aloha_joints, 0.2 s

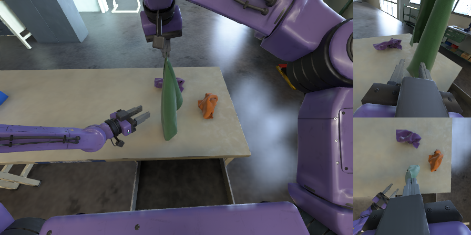R joints 126 9 84 71 -39 -115 91, 550 8 1246, 37 -4 -93, 11 -99 9, 2. L joints 138 53 15 136 -62 37 -40, 486 120 1019, 69 -67 -27, -70 -72 1, 40. Torso joints 770. Base. Head -3 54. Camera 123 -4 1475, 58 -3 -81, -5 -100 0
[2.408, 0.927, 0.255, 2.367, -1.083, 0.649, -0.690, 0.43, 2.203, 0.154, 1.473, 1.231, -0.672, -2.010, 1.593, 0.02, 0.770, 0.000, 0.000, 0.000, -0.053, 0.949]

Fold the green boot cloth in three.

[2.393, 1.067, 0.307, 2.313, -1.397, 0.454, -0.405, 0.43, 2.162, 0.205, 1.533, 1.274, -0.717, -1.976, 1.414, 0.00, 0.770, 0.000, 0.000, 0.000, -0.054, 0.949]
